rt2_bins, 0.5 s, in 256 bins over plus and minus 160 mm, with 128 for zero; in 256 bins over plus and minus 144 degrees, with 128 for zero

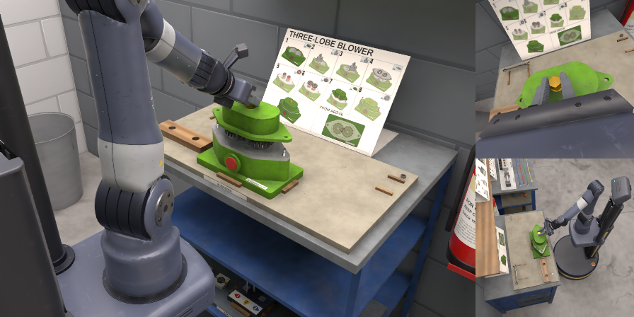R 481 130 222, 80 6 -59, 8 -100 0, 24. Base. Camera -256 -579 685, 59 61 -53, 72 -70 0

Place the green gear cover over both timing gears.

0 128 128 107 128 128 128 252 128 128 128
